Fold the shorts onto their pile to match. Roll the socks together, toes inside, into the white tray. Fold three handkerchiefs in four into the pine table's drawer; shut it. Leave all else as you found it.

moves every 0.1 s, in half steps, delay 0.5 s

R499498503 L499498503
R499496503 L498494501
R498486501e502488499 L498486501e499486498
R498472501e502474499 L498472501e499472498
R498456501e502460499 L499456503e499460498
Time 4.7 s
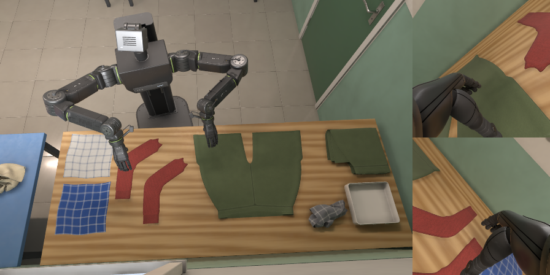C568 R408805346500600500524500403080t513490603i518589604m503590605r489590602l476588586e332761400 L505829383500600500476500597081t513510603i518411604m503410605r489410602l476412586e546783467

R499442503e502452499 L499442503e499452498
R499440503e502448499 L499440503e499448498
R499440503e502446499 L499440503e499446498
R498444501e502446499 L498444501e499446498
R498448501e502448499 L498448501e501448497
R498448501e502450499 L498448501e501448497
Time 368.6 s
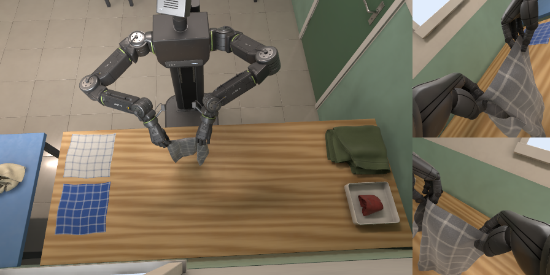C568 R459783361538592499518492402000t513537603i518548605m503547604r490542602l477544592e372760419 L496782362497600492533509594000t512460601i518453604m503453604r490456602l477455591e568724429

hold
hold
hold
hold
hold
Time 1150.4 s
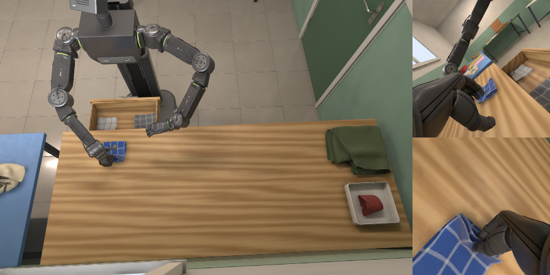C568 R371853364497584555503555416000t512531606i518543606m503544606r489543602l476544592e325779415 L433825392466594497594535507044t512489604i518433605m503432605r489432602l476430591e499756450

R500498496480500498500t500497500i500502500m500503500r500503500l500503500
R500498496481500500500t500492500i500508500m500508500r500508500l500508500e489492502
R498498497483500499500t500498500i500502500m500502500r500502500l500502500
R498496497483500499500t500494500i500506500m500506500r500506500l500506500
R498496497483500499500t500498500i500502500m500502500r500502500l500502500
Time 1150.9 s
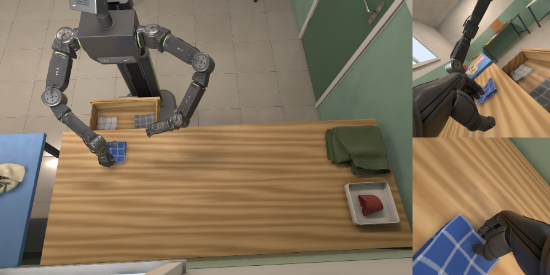C568 R371853361498593537504537407011t513528604i518552605m503551605r490551602l477552592e318778416 L433825392466594497594535507044t512489604i518433605m503432605r489432602l476430591e499756450

R499496498483500499500t500493500i500507500m500507500r500507500l500507500
R499496503483500499500t500498500i500502500m500502500r500502500l500502500
R497492511483500499500t500494500i500505500m500505500r500505500l500505500
R498486520486500499500t500498500i500501500m500502500r500502500l500502500
R497478530486500499500t500496500i500504500m500504500r500504500l500504500
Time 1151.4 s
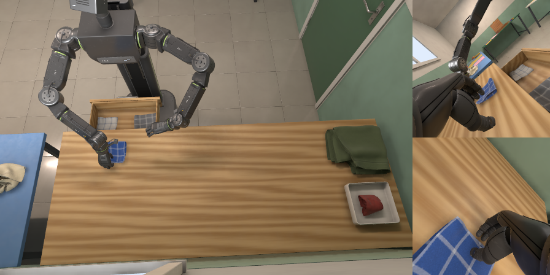C568 R371853359499597523504523403024t512521604i518558605m503558605r490558602l477560592e314776416 L433825392466594497594535507044t512489604i518433605m503432605r489432602l476430591e499756450

R497474537487500498500i500502500m500502500r500502500l500502500
R498470543487500498500t500497500i500503500m500503500r500503500l500503500e471486506
R498470546488500500500e469482507
R497474542490500499500t500497500i500502500m500502500r500502500l500502500
R498478534493500500500
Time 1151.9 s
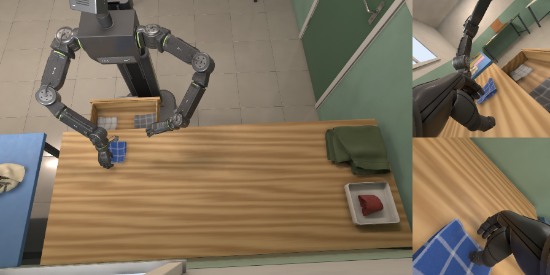C568 R371851360499599511504511401035t512515604i518563605m503564605r490564602l477566592e310776417 L433825392466594497594535507044t512489604i518433605m503432605r489432602l476430591e499756450

hold
hold
hold
R499498503
hold
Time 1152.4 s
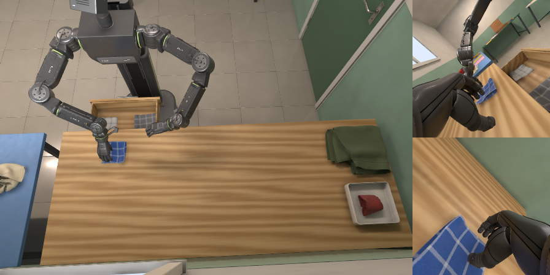C568 R370846368500600502504502400042t512512604i518566605m503567605r489567602l477569592e304773419 L433825392466594497594535507044t512489604i518433605m503432605r489432602l476430591e499756450

hold
R499498503500490500500t501501500
R499498503500482500500t501502500r500499500l500499500
R499498503500472500500t500501500i500499500m500499500
R500498504499468498500i500500501
R500498504499462498500t500505500i500497500m500498500l500499500
